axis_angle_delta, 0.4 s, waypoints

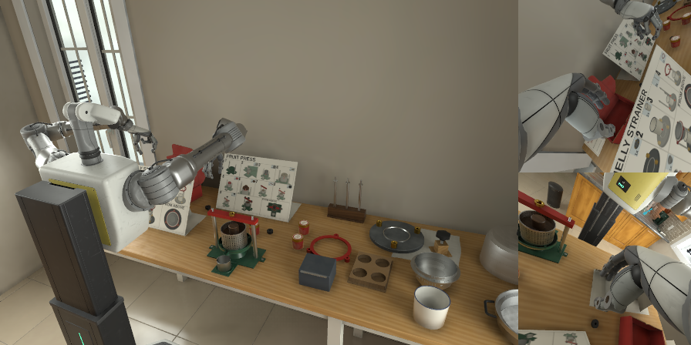R 641 -71 255, 0 1 -100, -96 29 0, 44, tips 14 20 134, 26 81 135, 7 81 135, -11 43 72. L 605 310 343, 0 0 -100, -78 63 0, 42, tips 14 -22 134, 25 -80 135, 7 -80 135, -11 -43 71. Base. Camera -677 -995 995, 80 42 -43, 43 -90 -6

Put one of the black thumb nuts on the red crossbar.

right position: 4.8 2.7 -5.9; rotation: 0.00 -0.01 -1.00 27.2; gripper: 4.5; thumb: 0.0 -0.1 0.0; index: 0.0 -0.1 0.0; middle: 0.0 0.0 0.0; ring: 0.0 0.0 0.0
left position: 0.1 0.0 -0.1; gripper: 4.2; thumb: 0.0 0.1 0.0; middle: 0.0 0.0 0.0; ring: 0.0 -0.1 0.0
base: 0.0 0.0 0.0
